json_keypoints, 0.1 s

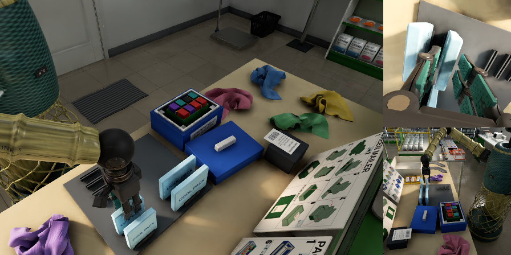R 739 -377 116, 0 0 -100, -88 47 0, 32. Base. Camera 968 -676 756, -16 70 -69, 96 28 6
{"arm": {"points": [738.9, -376.8, 235.5, 762.1, -389.0, 115.5, 716.2, -364.4, 115.5]}, "base": [0.0, 0.0, 0.000]}

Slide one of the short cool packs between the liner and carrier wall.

{"arm": {"points": [738.6, -376.5, 236.0, 752.2, -383.5, 116.0, 725.6, -369.2, 115.9]}}
